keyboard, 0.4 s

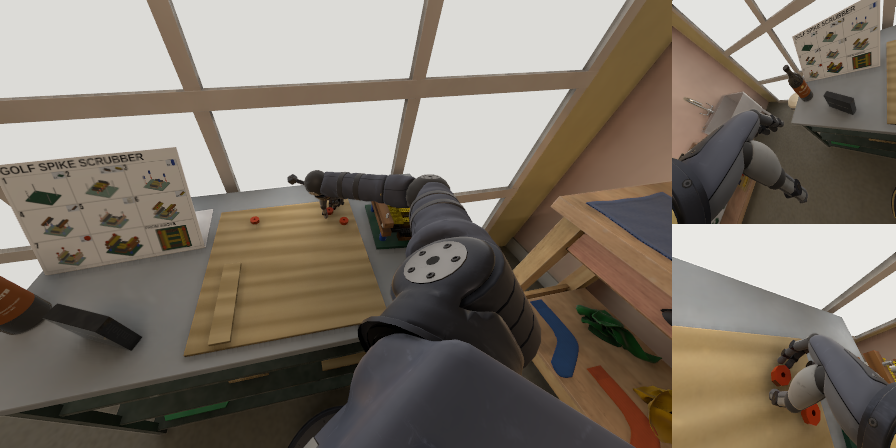R -26 577 662, 0 100 0, 42 0 91, 41, tips 15 18 125, 24 75 126, 6 75 125, -10 41 66, -21 39 59. L -463 142 -108, 0 100 0, 79 0 -61, 96, tips 15 12 123, 21 -106 124, 4 -106 125, -13 -107 122, -28 -104 102. Base. Head -52 44. Camera 603, 0 70 71, 100 0 0

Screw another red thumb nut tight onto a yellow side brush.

R> f1 x9 thumb 0 5 0 index 0 -6 0 middle 0 -5 1
